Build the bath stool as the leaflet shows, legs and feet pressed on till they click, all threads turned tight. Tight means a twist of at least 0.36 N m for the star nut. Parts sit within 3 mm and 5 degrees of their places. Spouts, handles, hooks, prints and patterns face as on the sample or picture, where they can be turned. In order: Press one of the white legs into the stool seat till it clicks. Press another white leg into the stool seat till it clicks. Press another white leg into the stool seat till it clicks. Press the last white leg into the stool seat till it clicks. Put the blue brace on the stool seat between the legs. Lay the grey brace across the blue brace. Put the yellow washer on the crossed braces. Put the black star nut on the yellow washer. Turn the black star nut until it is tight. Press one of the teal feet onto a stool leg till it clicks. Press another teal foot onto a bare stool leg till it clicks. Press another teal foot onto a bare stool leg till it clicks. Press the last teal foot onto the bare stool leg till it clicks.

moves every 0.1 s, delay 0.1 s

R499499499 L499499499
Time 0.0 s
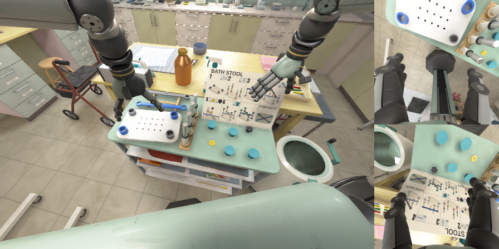C554 R586588356500600500401500484126t500425645i523574647m500574647r477574647e612498286 L458589330500600499599500516126t500576645i523426647m500426647r477426647e402499282

R499497499 L499497499
R499491498e498493502 L499492499e501493501
R499484498e499485502 L499485498e500486502
R499478498e498479502 L499479498e500480501
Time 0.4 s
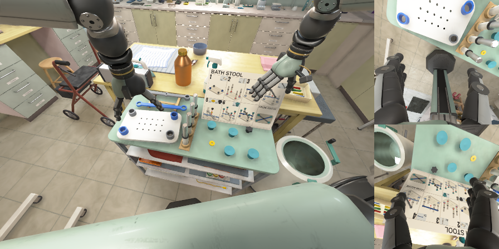C554 R586587355500600500401500484126t500425645i523574647m500574647r477574647e612498286 L458589330500600499599500516126t500576645i523426647m500426647r477426647e402500282

R499473498e497477502 L499474498e501478500
R499474499e497478502 L499474499e502478500
R499478499e498479503 L500478499e501480501
R500478499e498479502 L500479499e501480501
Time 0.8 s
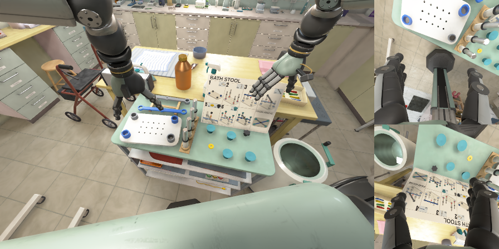C554 R586586356500600500401500484126t500425645i523574647m500574647r477574647e612498286 L458588330500600499599500516126t500576645i523426647m500426647r477426647e402499282

R499478499e498479502 L499479499e501480501
R499480498e498480503 L499480498e501481501
R499478498e498479503 L499479498e500480501
R499478498e499479503 L499479498e500480501
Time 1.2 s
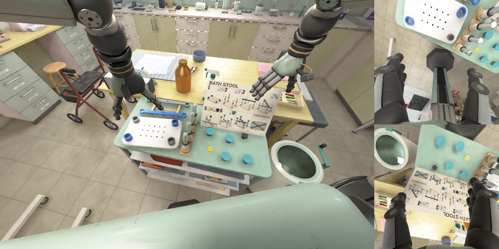C554 R586586355500600500401500484126t500425645i523574647m500574647r477574647e612498286 L458588330500600499599500516126t500576645i523426647m500426647r477426647e402499282

R499479499e499480503 L499480498e501481502
R499480499e499480503 L499480499e501481502
R499485499e499482504 L499485499e500483503
R499491498e499489504 L499491499e500489503
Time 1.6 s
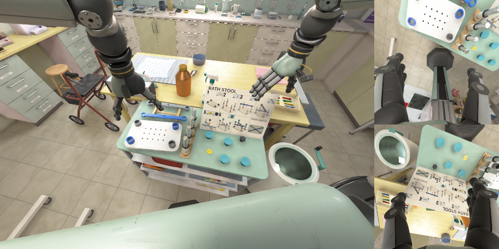C554 R586586356500600501401500484126t500425645i523574647m500574647r477574647e612498286 L458588330500600499599500516126t500576645i523426647m500426647r477426647e402500282

hold
hold
R499498499
hold
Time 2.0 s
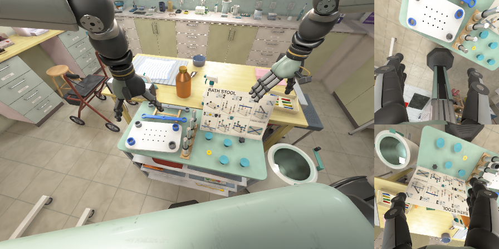C554 R586588356500600500401500484126t500425645i523574647m500574647r477574647e612498286 L458589330500600499599500516126t500576645i523426647m500426647r477426647e401499282

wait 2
R501499498
R504498497501502500500
R507498496501503500500
R511498495501504501500
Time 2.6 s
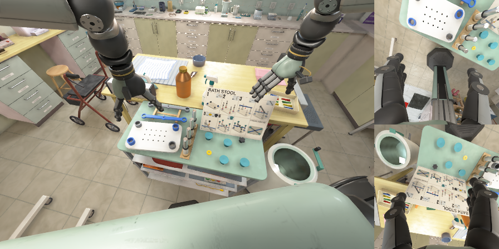C554 R587587355500600501401500485126t500425645i523574647m500574647r477574647e613498285 L458589330500600499599500516126t500576645i523426647m500426647r477426647e402499282

R514498494501505501500e505500493
R516499493501505501500e506500491
R517499492502506501500e508502489
R518500491502507501500e511505487
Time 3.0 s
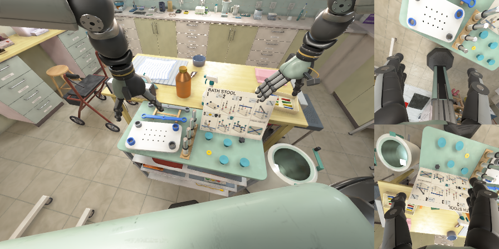C554 R594587353498600503400498492126t500425645i523574647m500574647r477574647e618499280 L458589330500600499599500516126t500576645i523426647m500426647r477426647e401499282

R519501489501508502500e512506487
R521504487501509503500e514508485
R521506486501509503500e515510484
R519508485501509503500e515511483
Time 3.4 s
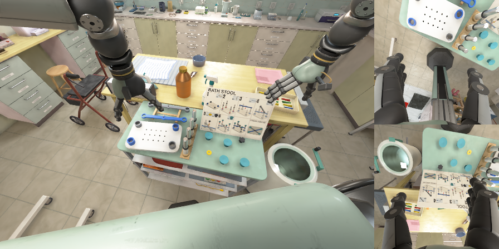C554 R603589349494600505400494505126t500425645i523574647m500574647r477574647e625503272 L458589330500600499599500516126t500576645i523426647m500426647r477426647e401499282

R517510485501509504500e515513483
R514513484501509505500e516517483
R511516484500509506500e516520484
R508519484500509507500e515522486
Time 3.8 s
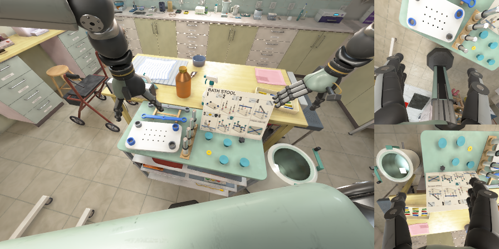C554 R610594344489599507402488517126t500425645i523574647m500574647r477574647e630508266 L458589330500600499599500516126t500576645i523426647m500426647r477426647e401499283

R503522484499508507500e515525487
R497524485499507508500e514528490
R492525487499506508500e513530492
R486526489498505508500e512531496
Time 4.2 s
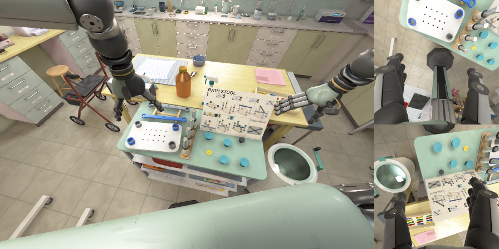C554 R611604338479597508407477528126t500425645i523574647m500574647r477574647e637519259 L458589330500600499599500516126t500576645i523426647m500426647r477426647e401499283

R480527491498504508500e511535499
R475526493498503508500e509535502
R468526494498501509500e506535506
R464524496498499509500e504534510
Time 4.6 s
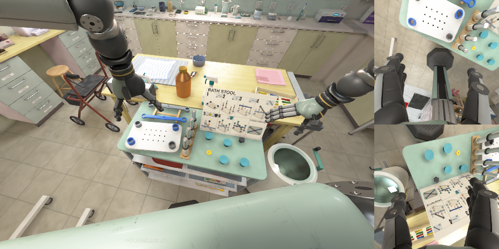C554 R601617334465594507413465535126t500425645i523574647m500574647r477574647e642537258 L458589330500600499599500516126t500576645i523426647m500426647r477426647e401499283

R460521497498498508500e502535514
R457518498498497507500e499532518
R454515498498495506500
R452513498498494505500
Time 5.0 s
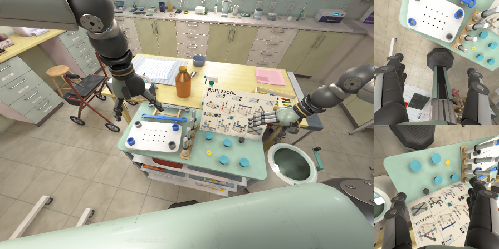C554 R583626334454589502416456533126t500425645i523574647m500574647r477574647e642550265 L458589330500600499599500516126t500576645i523426647m500426647r477426647e401499283

R453510498498493503500e493523527
R455507497499492502500e491517529
R456504498500492501500e489510531
R457503495500491500500e487508533
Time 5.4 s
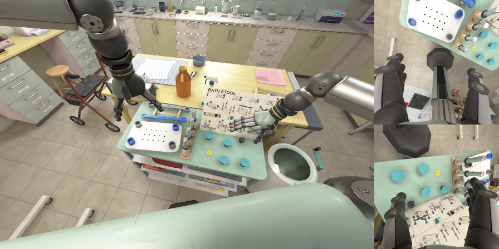C554 R566631333451587495415454526126t500425645i523574647m500574647r477574647e640556274 L458589330500600499599500516126t500576645i523426647m500426647r477426647e401499282

R462501495500491499500e486503532
R466500495500491497500e484499532
R471499495501491496500e484494529
R475499494502492495500e484491528
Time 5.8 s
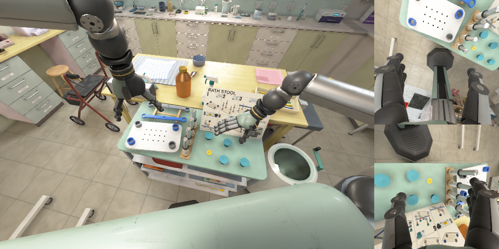C554 R549632331454588489412456515126t500425645i523574647m500574647r477574647e634558287 L458589330500600499599500516126t500576645i523426647m500426647r477426647e401499282

R478498495503492494500e483488528
R484498496503492494500e484485525
R489498496503493493500e483483521
R492497497503494492500e483480521
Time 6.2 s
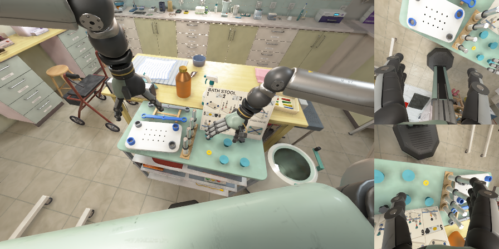C554 R541632330463592487407463502126t500425645i523574647m500574647r477574647e627553298 L458589330500600499599500516126t500576645i523426647m500426647r477426647e402499282

R495497498503494491500e483480520
R499497500504495492500e484480515
R502497500504496492500e485479512
R504496501504496492500e485477511
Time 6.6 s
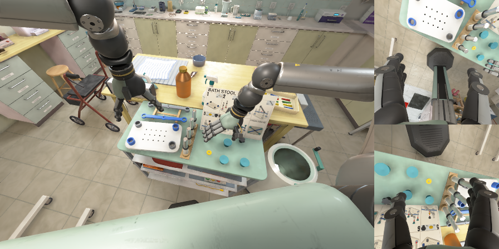C554 R539631330477597489403476491126t500425645i523574647m500574647r477574647e619541306 L458589330500600499599500516126t500576645i523426647m500426647r477426647e402499282

R505496501504497492500e485480510
R506495502504497492500e487481508
R507496503504498493500e488482506
R507496503503498494500e489484505
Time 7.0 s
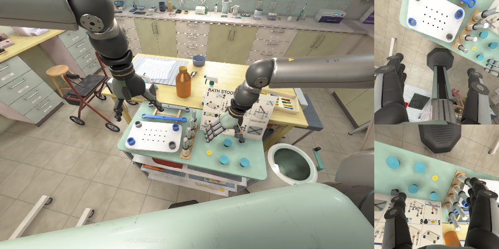C554 R542629331489599494402489486126t500425645i523574647m500574647r477574647e614533309 L458589330500600499599500516126t500576645i523426647m500426647r477426647e402499282

R507496502503499494500e491486504
R507496502503499495500e491489503 L500500498
R506496501502499496500e493489502
R504497501501500497500e494491502
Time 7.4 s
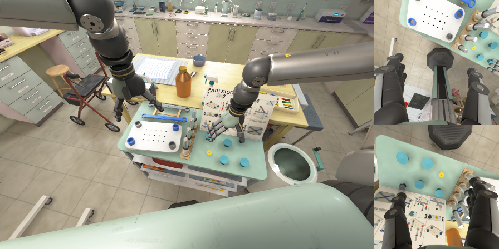C554 R546628333497600499401497484126t500425645i523574647m500574647r477574647e611527310 L458589330500600499599500516126t500576645i523426647m500426647r477426647e402499282

R503497500501500498500
hold
R500499499
hold
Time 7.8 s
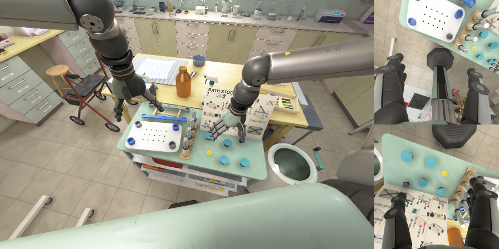C554 R547627333500600500401499484126t500425645i523574647m500574647r477574647e610526310 L458589330500600499599500516126t500576645i523426647m500426647r477426647e402499282

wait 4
R499498498
hold
hold
hold
B501503499
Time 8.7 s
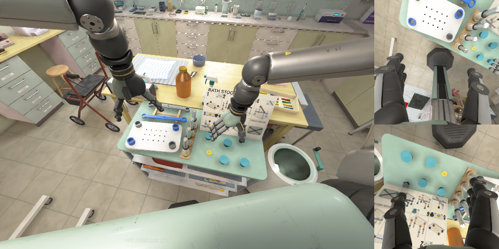C554 R547627333500600500401499483126t500425645i523574647m500574647r477574647e610526310 L458589330500600499599500516126t500576645i523426647m500426647r477426647e402499282

B504510498
B508521495
B512532492
B515542490
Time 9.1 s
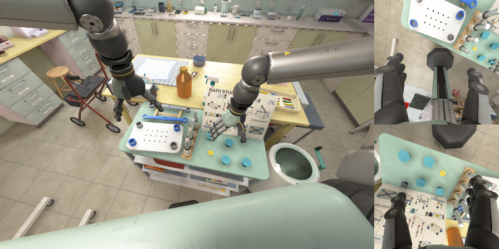C554 R545627333499600500401499483126t500425645i523574647m500574647r477574647e607526311 L457589330500600499599501516126t500576645i523426647m500426647r477426647e399499283

B518550489
B520555488
B522560486
B523562485
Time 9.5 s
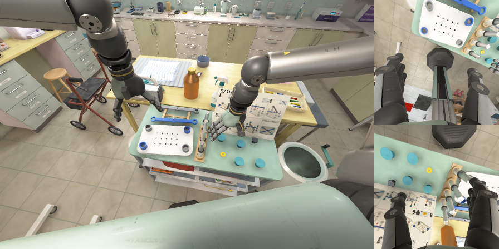C554 R546627333500600500401500483126t500425645i523574647m500574647r477574647e613526310 L458589330500600499599500516126t500576645i523426647m500426647r477426647e404499281

B522560486
B521559486
B519553487
B517547489
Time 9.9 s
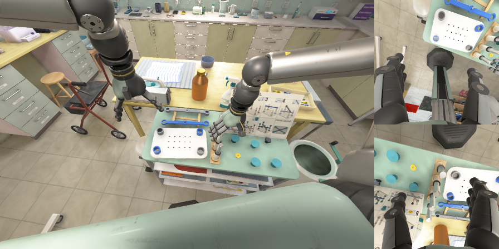C554 R547627333500600499401500484126t500425645i523574647m500574647r477574647e613526310 L458589330500600499599500516126t500576645i523426647m500426647r477426647e405499281

B514537492
B511529494
B507518496
hold
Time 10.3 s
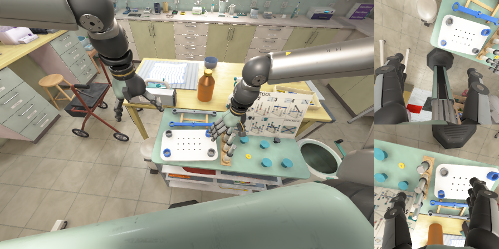C554 R547627333500600500401500484126t500425645i523574647m500574647r477574647e613526309 L459590330501600499599500516126t500576645i523426647m500426647r477426647e404499282

R503499498501500500500
hold
hold
hold
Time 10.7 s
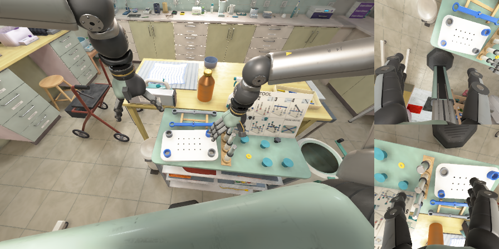C554 R547627333500600500401500484126t500425645i523574647m500574647r477574647e609526310 L458589330500600499599500516126t500576645i523426647m500426647r477426647e401499283

hold
hold
hold
hold
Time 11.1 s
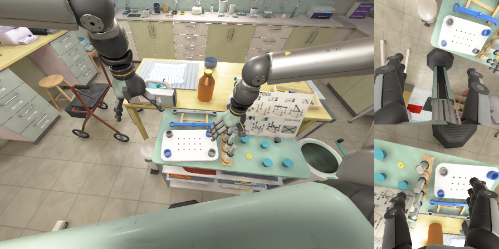C554 R547627333500600500401500483126t500425645i523574647m500574647r477574647e611526310 L458589330500600499599500516126t500576645i523426647m500426647r477426647e402499282

hold
hold
Ri500505498r500505498
Ri500514493r500514493
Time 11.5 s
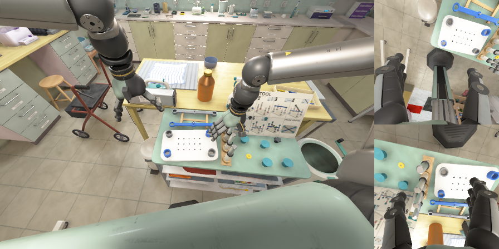C554 R547627333500600500401500484126t500425645i523574646m500574647r477574646e610526310 L458589330500600499599500516126t500576645i523426647m500426647r477426647e402499282

Ri500523487r500523487
hold
Ri500513491r500513491
Ri500509493r500509493
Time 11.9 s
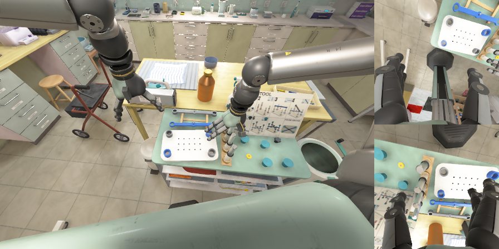C554 R547627333500600500401500484126t500425645i523596634m500574647r477596634e610526310 L458589330500600499599500516126t500576645i523426647m500426647r477426647e402499282

hold
hold
R503502506500501500500t500502500i500501499m500499500r500501499 L497500500500499500500
R507505515500503500500t500505500m500495500 L494500501
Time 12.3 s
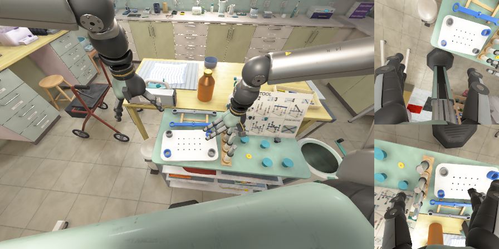C554 R547627333500600500401500484126t500424645i523602630m500574647r477602629e610526310 L458589330500600499599500516126t500576645i523426647m500426647r477426647e402499282

R512506526500505501500t500508500m500492500 L489501502500497500500
R516506535501506501500t500510500m500490500 L484502504500495500500
R520507540501507501500t500510500m500490500 L478504505500494500500
R521508544500508501500t500509500m500489500e495505506 L472504506500493500500
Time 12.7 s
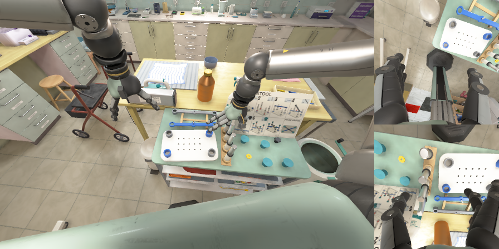C554 R553630346499600500400499491112t500434645i523602629m500564647r477602629e611529310 L453590332500600499598500522126t500576645i523426647m500426647r477426647e399500282

R521507545500508502500t500507499m500489499e493508508 L467504506500492500500
R521506545501508501500t500506499m500489499e494515509 L463505506500491500500
R519507539501508501500t500506500m500490500e492514510 L459506505501490500500
R516507532501506501500t500507500m500489500 L457505504501489500500
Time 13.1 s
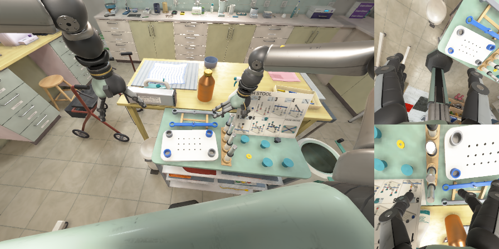C554 R563634368496600500400496505089t500443645i523602629m500549646r477602629e609534313 L436593336501600499593500536126t500576645i523426647m500426647r477426647e390504277

R511506523501504500500t500508500m500489500 L453506502500488500500
R506505514501503500500t500509500m500488500 L451507500500488501500
R503502506t500509500m500488500 L449507498500487501500e483508487
R501500501t500509500m500489500 L450506495500487500500e483508485
